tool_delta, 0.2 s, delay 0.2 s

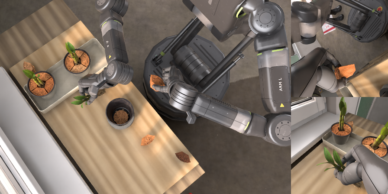R -220 1132 325, -21 85 -48, -81 12 57, 0, tips 16 38 123, 17 50 124, 6 45 64, -10 41 58, -22 41 52. L 47 1094 380, -69 69 23, -60 -37 -70, 16, tips 15 -25 124, 15 -66 125, 7 -45 63, -11 -43 56, -22 -42 51. Base. Camera 1239, 0 96 29, 100 0 0

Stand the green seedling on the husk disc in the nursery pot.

R516488449518515480500t500501500i500498499m500500500r499501499l501499501 L500500500500500500485t500490498i501510498m500500500r500500500l501501500 B500500500
